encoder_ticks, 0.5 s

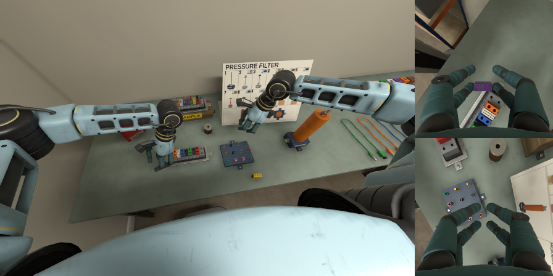R joints 96 70 -109 117 -88 64 -113, 436 -236 141, 9 23 -97, 93 -37 0, 9, tips 19 -13 131, 19 12 131, -19 12 131, -19 -13 131. L joints 86 25 -105 104 -87 101 112, 352 135 115, -26 41 -87, 85 53 0, 28, tips 19 22 131, 19 -22 131, -19 -24 131, -19 24 132. Torso joints 791. Base. Head -11 58. Camera 121 -14 616, 51 -10 -85, -19 -98 0
3141,2843,813,3377,1042,2779,764,9,19,-13,131,19,12,131,-19,12,131,-19,-13,131,3028,2333,849,3229,1059,3202,3319,28,19,22,131,19,-22,131,-19,-24,131,-19,24,132,791,0,0,2048,1924,2711

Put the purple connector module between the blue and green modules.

3141,2842,813,3378,1043,2779,765,10,19,-13,131,19,13,131,-19,12,131,-19,-13,131,3042,2084,818,3022,970,3185,2993,27,19,22,131,19,-23,131,-19,-13,128,-19,13,129,791,0,0,2048,1924,2710
